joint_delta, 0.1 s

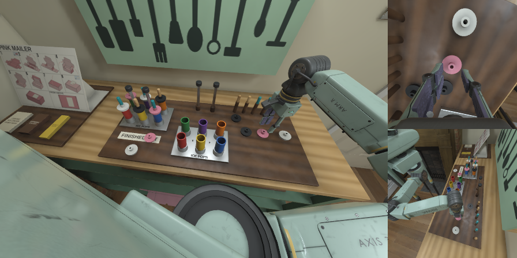R joints 67 100 -80 106 -77 97 -84, 686 -101 83, -1 0 -100, -82 -57 1, 36. Torso joints 612. Base. Head 26 52. Camera 224 33 514, 55 27 -79, 44 -90 0

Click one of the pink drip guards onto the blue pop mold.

R499499497497494497497500
